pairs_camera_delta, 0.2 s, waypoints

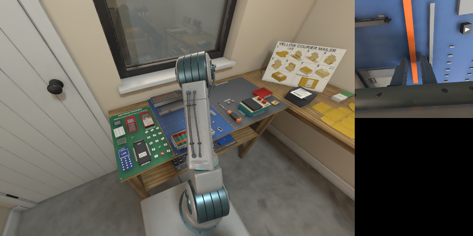R 116 -79 854, -13 72 68, 44 66 -62, 22. Base. Camera 585, 0 -69 -72

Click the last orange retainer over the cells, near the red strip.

position x=-1 y=+3 z=+3 rotation rx=-0.3 ry=+0.4 rz=-0.4 grip=+1 | base forward=+0 left=+0 turn_left=+0.1
